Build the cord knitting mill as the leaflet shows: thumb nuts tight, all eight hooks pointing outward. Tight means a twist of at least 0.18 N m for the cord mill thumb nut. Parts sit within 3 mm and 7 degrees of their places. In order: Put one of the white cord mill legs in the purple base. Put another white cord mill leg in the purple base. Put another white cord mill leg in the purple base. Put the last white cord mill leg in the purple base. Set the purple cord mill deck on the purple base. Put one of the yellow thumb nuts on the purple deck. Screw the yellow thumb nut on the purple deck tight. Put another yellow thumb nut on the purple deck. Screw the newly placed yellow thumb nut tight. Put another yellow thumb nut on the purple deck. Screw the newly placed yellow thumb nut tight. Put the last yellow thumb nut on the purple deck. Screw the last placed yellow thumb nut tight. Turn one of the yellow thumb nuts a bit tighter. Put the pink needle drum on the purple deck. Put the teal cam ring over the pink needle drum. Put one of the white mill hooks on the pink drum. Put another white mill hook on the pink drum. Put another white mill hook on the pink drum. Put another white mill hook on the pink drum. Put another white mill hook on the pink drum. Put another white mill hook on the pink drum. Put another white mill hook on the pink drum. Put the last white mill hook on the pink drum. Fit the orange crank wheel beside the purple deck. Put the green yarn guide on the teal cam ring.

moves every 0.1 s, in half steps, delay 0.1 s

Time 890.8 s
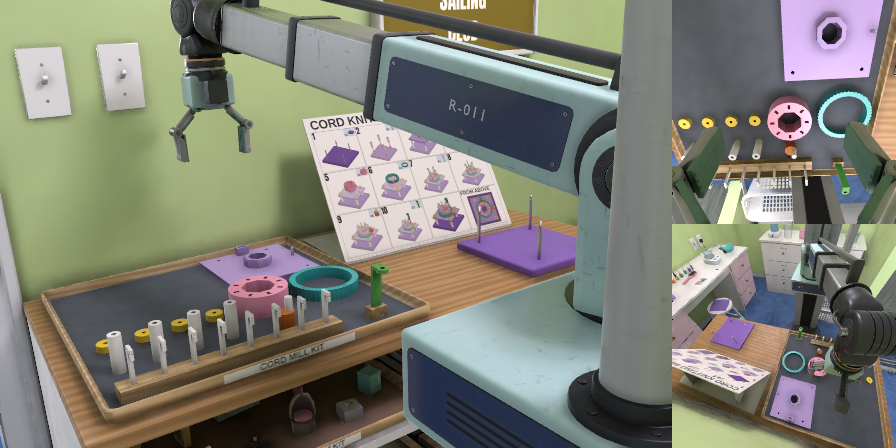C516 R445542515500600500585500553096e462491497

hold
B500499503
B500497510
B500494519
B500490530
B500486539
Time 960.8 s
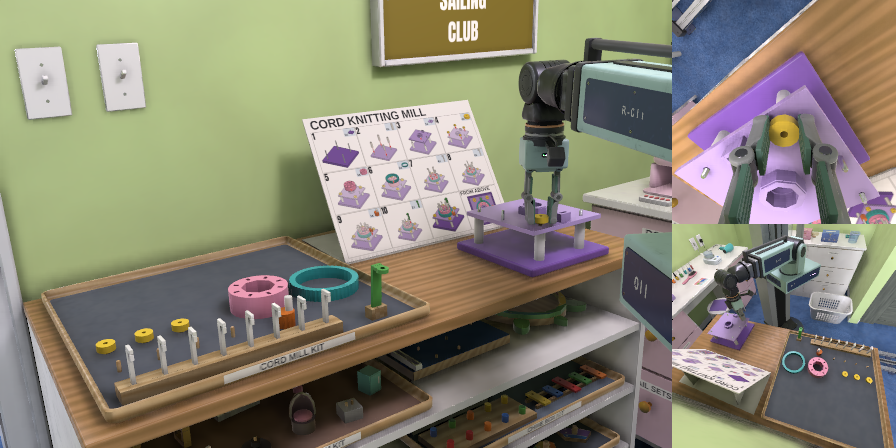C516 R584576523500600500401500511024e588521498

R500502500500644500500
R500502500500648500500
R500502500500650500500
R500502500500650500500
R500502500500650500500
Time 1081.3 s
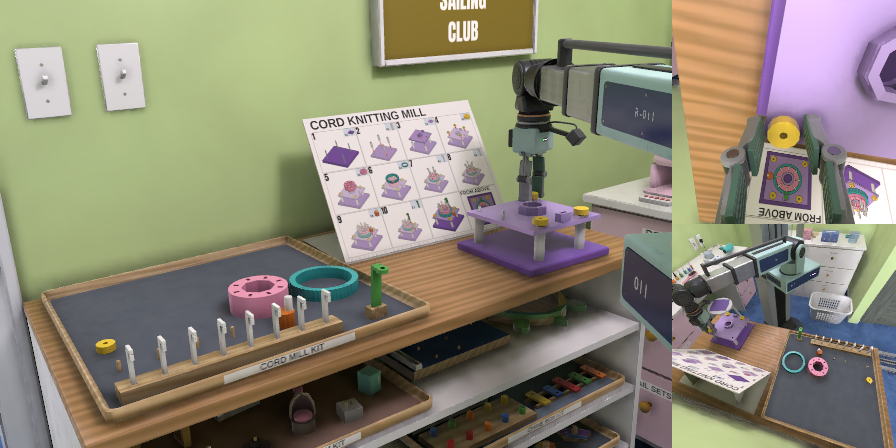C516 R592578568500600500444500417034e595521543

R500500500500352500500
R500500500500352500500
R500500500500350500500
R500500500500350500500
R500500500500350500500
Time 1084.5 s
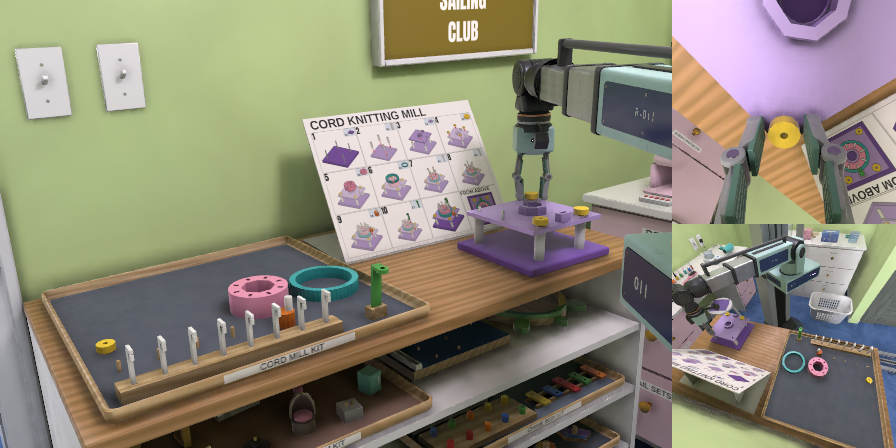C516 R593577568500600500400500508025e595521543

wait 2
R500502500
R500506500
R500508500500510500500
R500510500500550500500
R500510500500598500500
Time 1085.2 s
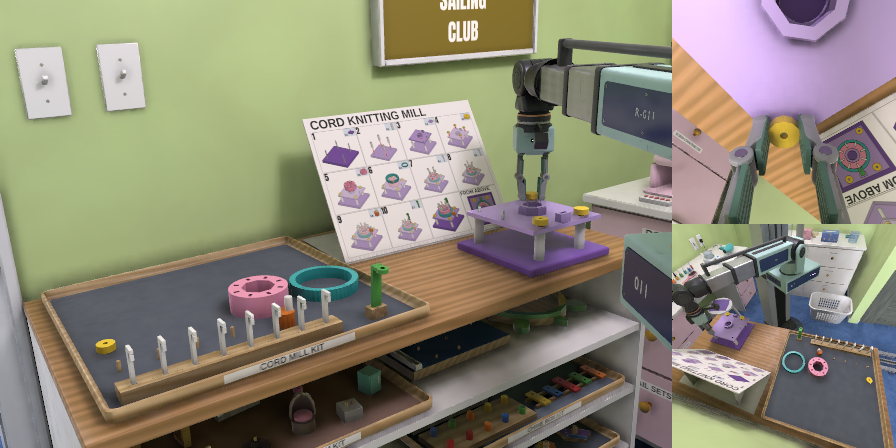C516 R593577568500600500401500515025e595521543

R500510500500634500500
R500510500500652500500
R500510500500656500500
R500510500500658500500
R500510500500658500500
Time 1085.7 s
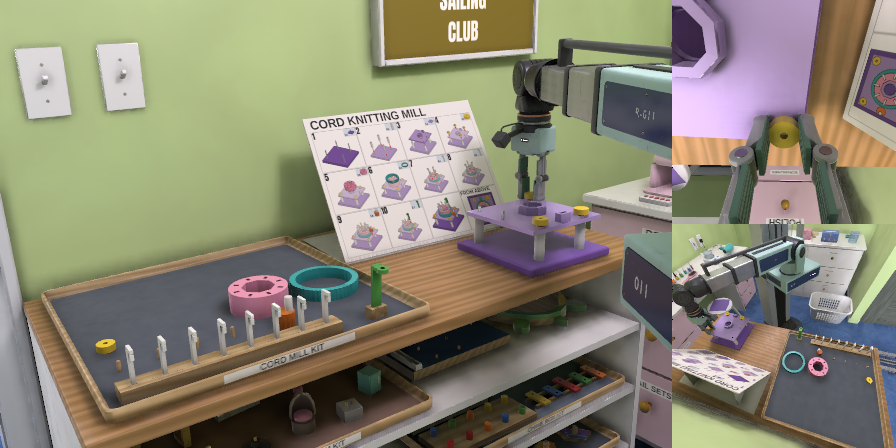C516 R592578568500600500451500587024e595522543

R500510500498658500500
R500510500498656500500
R500508500498654500500
R500508500498648500500
R500508500500642500500
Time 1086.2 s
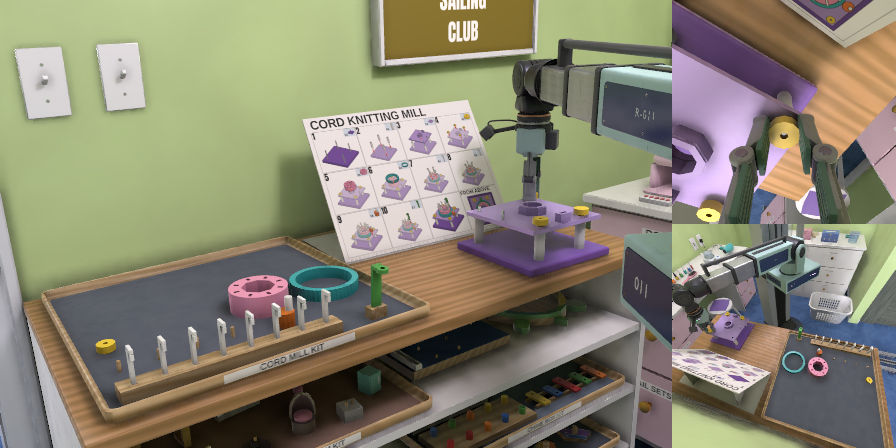C516 R592578568500600500563500578024e595522543

R500508500500636500500
R500508500500630500500
R500508500498622500500
R500508500498614500500
R500508498500606500500
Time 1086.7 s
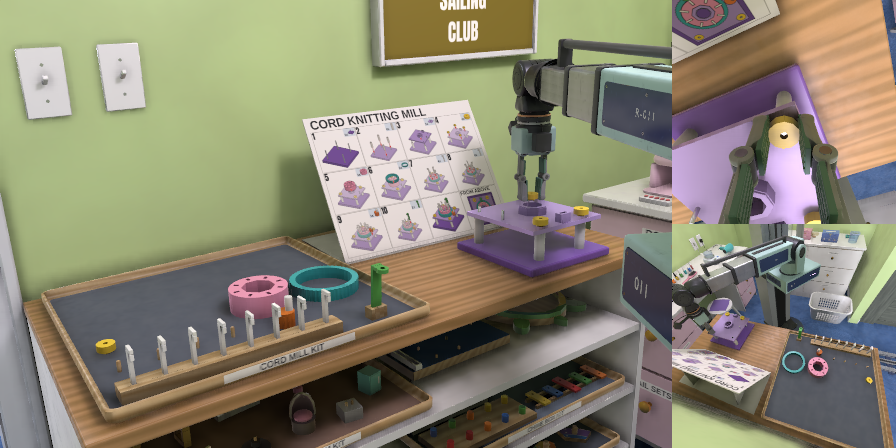C516 R593578568500600500600500509024e595522543

R500508500500598500500
R500508498500590500500
R500508500500582500500
R500508500500574500500
R500508500500566500500
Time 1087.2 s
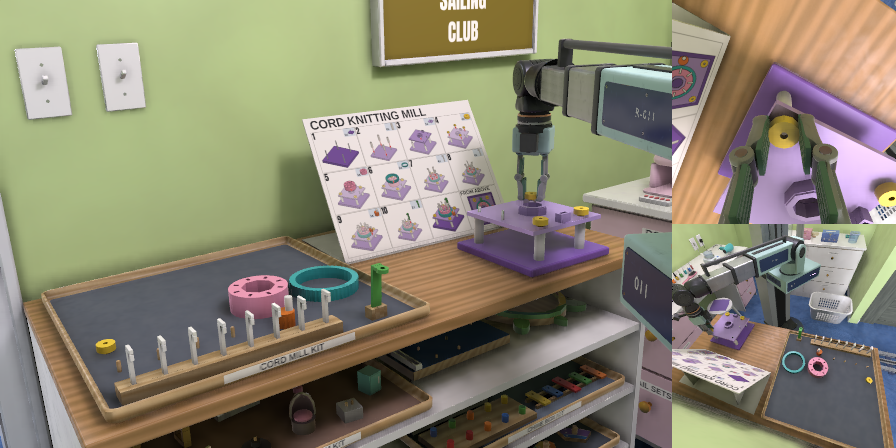C516 R593578568500600500585500447024e595522543

R500508500500560500500
R500508500500552500500
R500508500500536500500
hold
hold
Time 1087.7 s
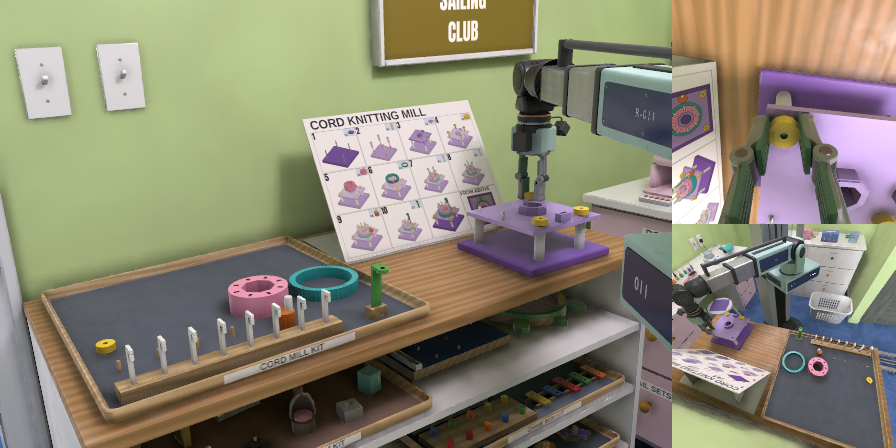C516 R593578568500600500562500421024e595522543

hold
hold
R500508500500522500500
R500508500500542500500
R500508500500554500500
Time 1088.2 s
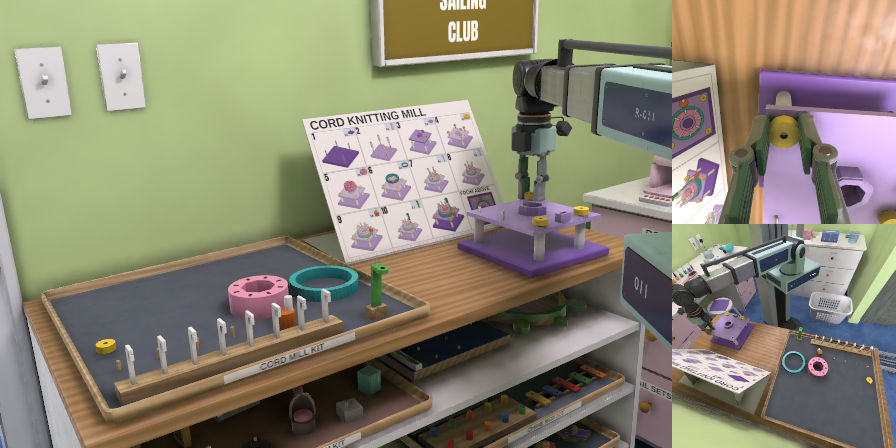C516 R593578568500600500557500418024e595522543

R500508500500556500500
R500508500500552500500
R500508500500546500500
R500508500500532500500
hold
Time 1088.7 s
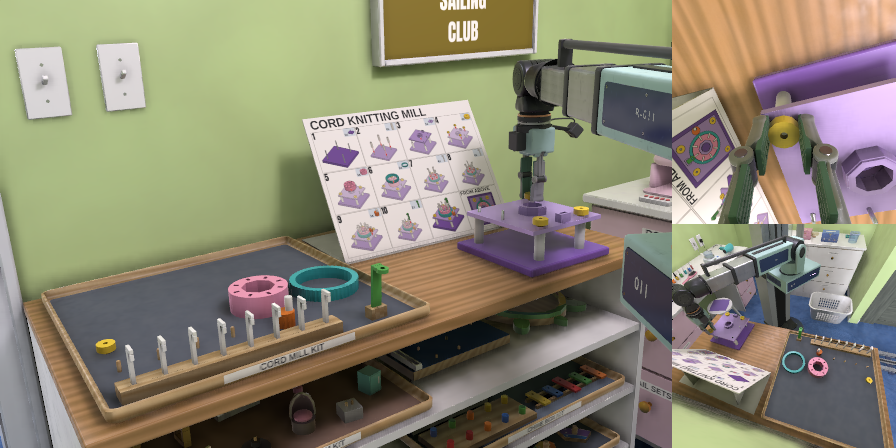C516 R593578568500600500527500404025e595522543

hold
hold
hold
R500504500500504500512
R500500500
R500498500
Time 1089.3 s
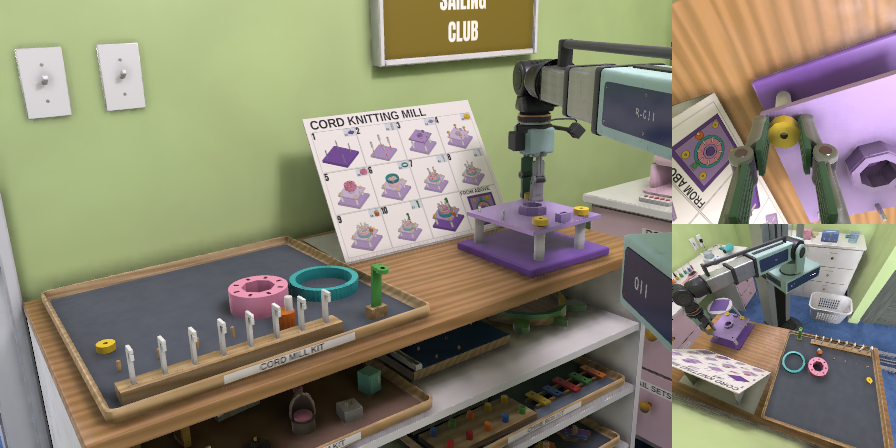C516 R593578568500600500522500403029e595522543

hold
hold
R500496500
R500480500
R498458498
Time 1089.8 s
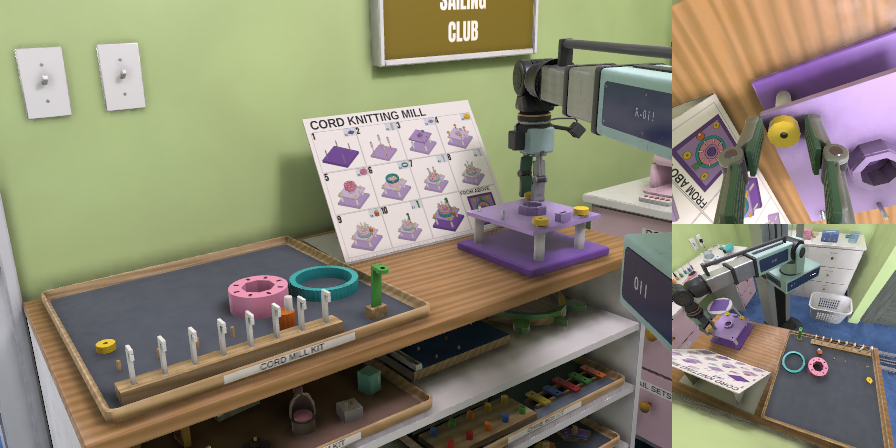C516 R593577568500600500521500402037e595521543

R487432494500498500500
R471420484500496500500
R442438464500492500500
R415468446500490500500
R387496430500486500500
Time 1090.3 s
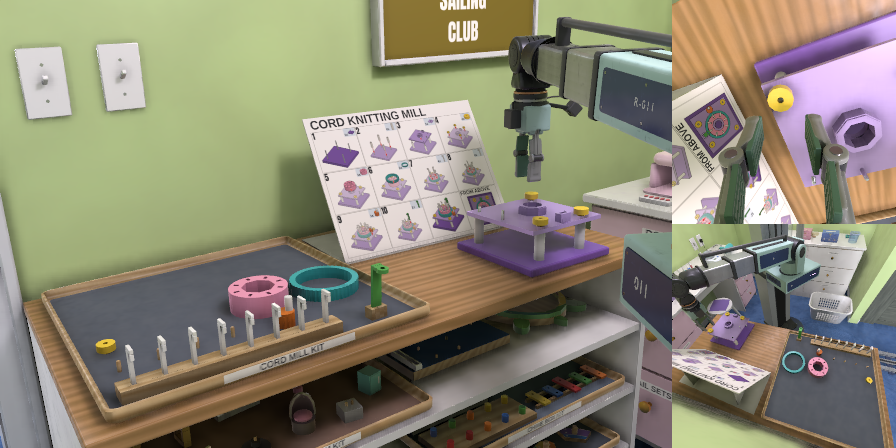C516 R589565566500600500523500403037e591511541

R371510422500484500500
R364516417500484500500
R362516415498484500500
R362516413498484500500
R360516414498484502500
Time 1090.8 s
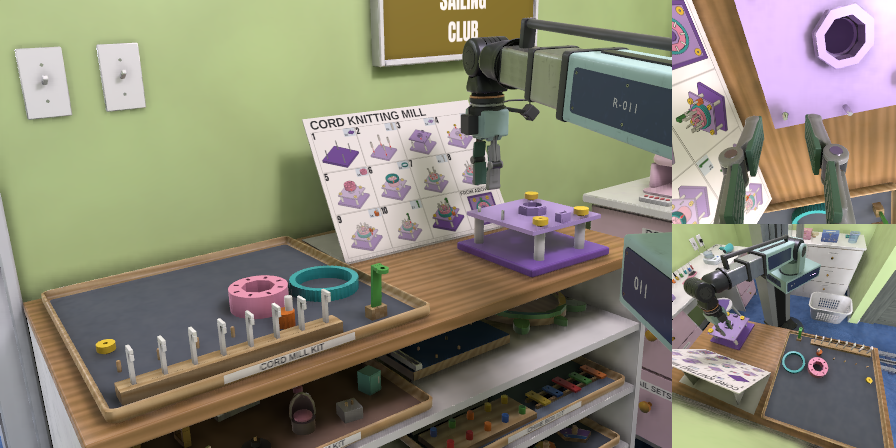C516 R560567549501600500534500406037e565513523

R360518414500484502500
R360518416500484502500
R360518416500482502500
R360516416498482500500
R362516413498484500500
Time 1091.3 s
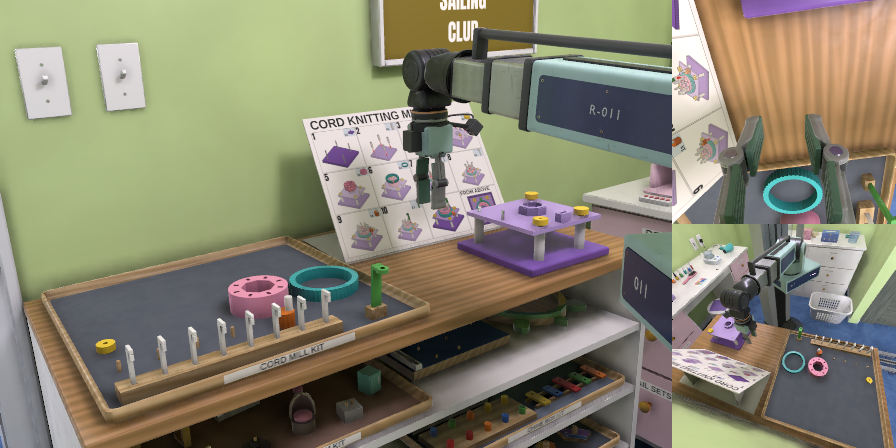C516 R534570533500600500544500410037e546515511

R360516414498484500500
R360516414500484502500
R360516416500484502500
R360516416500484502500
R360518416498482502500
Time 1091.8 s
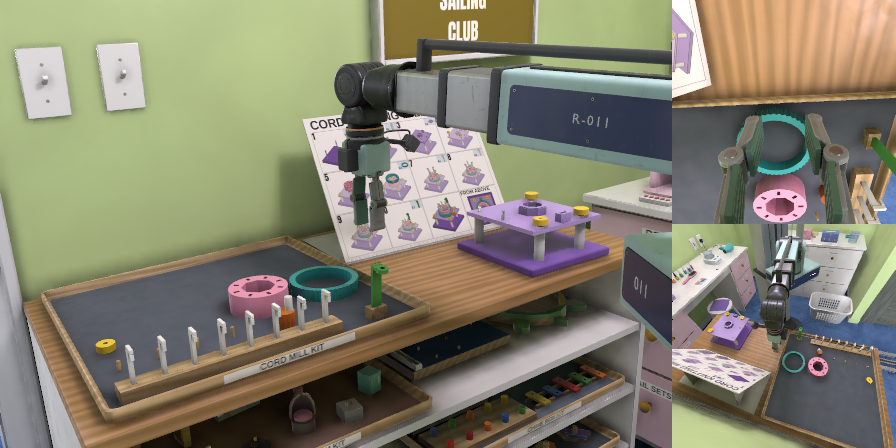C516 R505573515501600500554500416037e522518496

R360518414498482502500
R362516413498482502500
R362516413500484500500
R360516416500484500500
R360518416500484500500
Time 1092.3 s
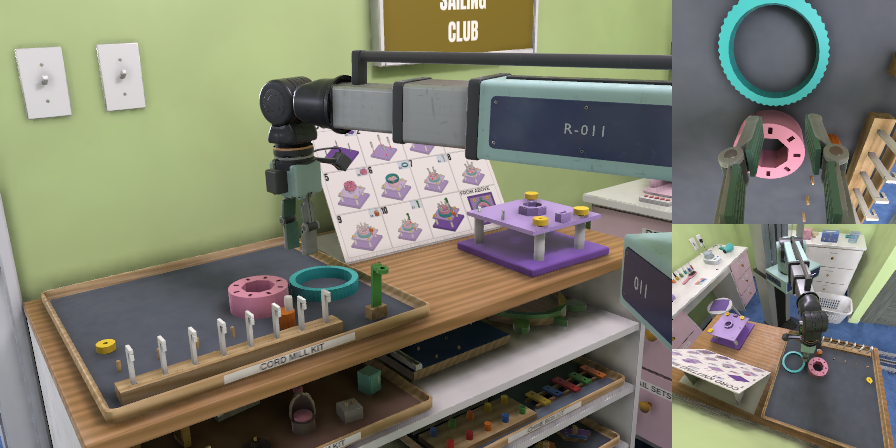C516 R476576497500600500564500423037e497521483

R360516416498484502500
R360516414498484502500
R360516414498484502500
R360516414500484500500
R360516416500482500500
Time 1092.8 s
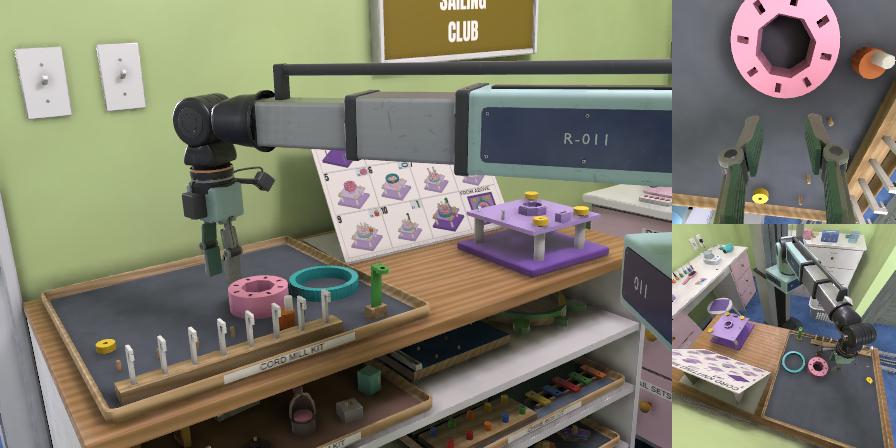C516 R447580480500600500573500431037e470523469

R362516417500482500500
R369518418498484502500
R384524426498486502500
R402532440498488502500
R433538459
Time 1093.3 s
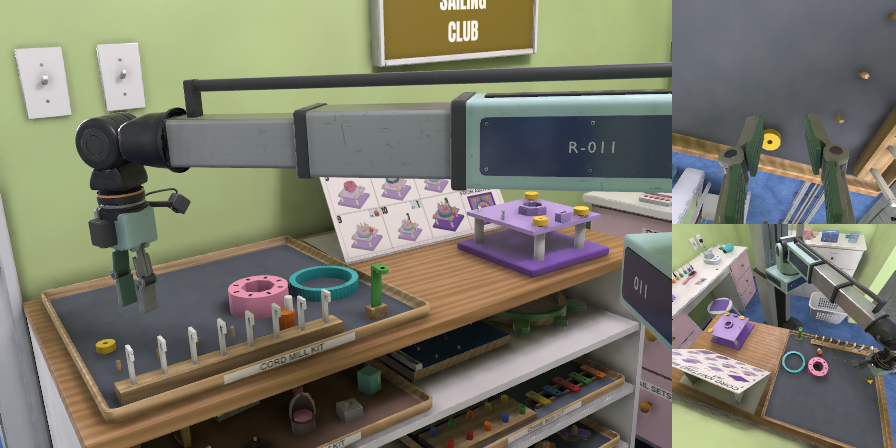C516 R420584463500600500580500440037e443527455

R462538477
R484528490
hold
hold
hold
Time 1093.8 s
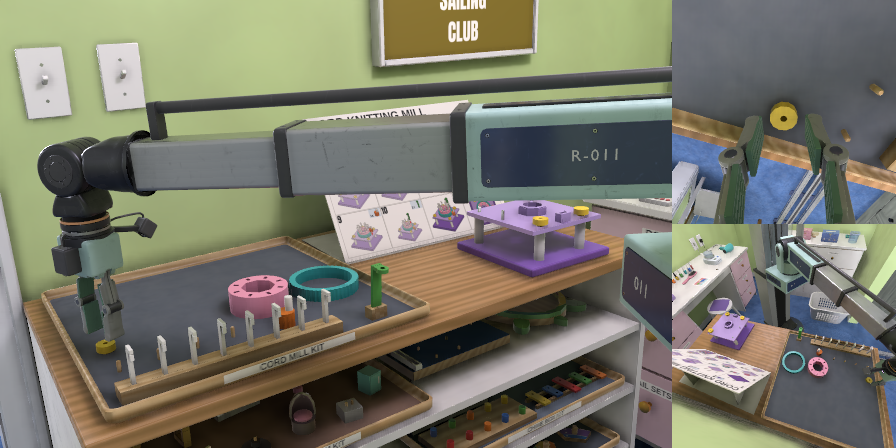C516 R411590458500600500582500443037e435532451

hold
R502514500
R502526500
R500534500
R500532502
R500522500
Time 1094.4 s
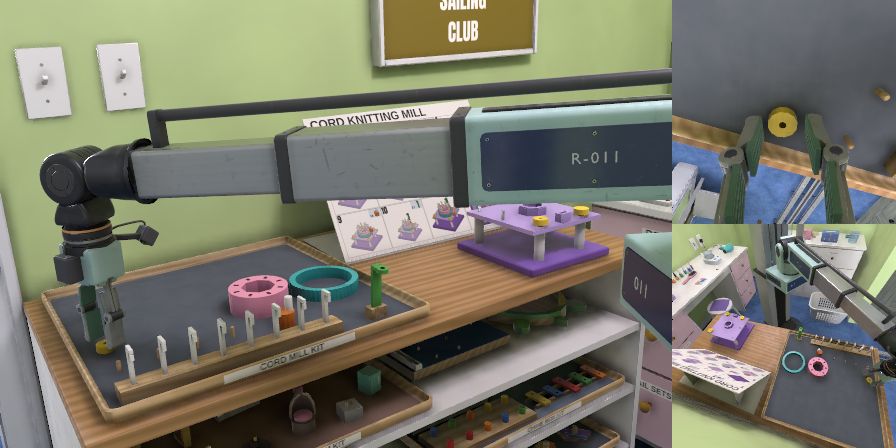C516 R411593458500600500582500443037e435535451

R500512500
R500504500
hold
hold
R500500500500500500463
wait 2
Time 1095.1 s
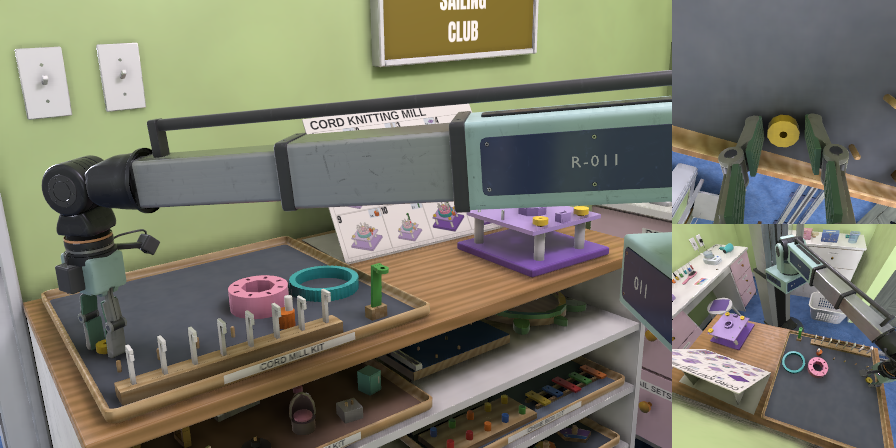C516 R411596458500600500582500443037e435538451

hold
hold
hold
R500488500
R500468500
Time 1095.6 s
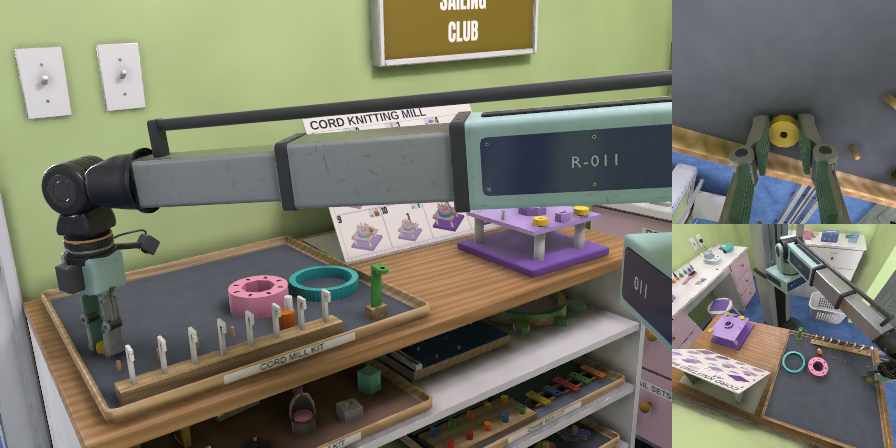C516 R411596458500600500582500443024e435538451

R509442507500492500500
R525422517500480500500
R554422535500460500500
R587442552500438500500
R613464570500420500500
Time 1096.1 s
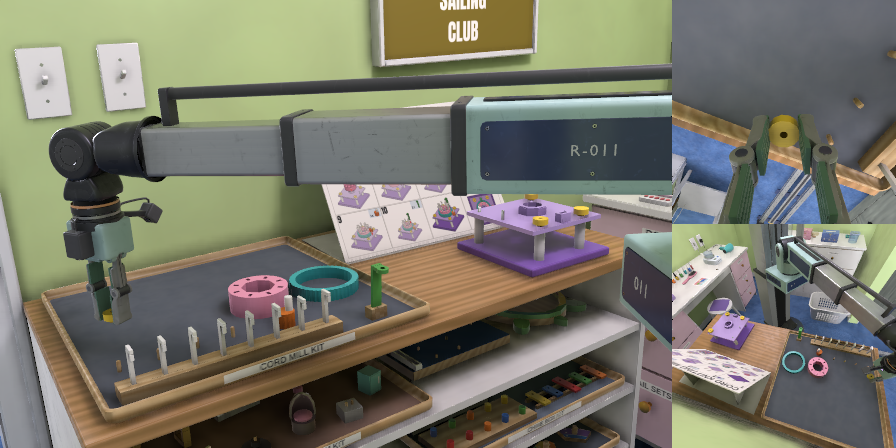C516 R416584461500600500589500455024e438528453

R631478580500406500500
R638482585502400500500
R640482586502396500500
R642482586502396498500
R642482588502394498500
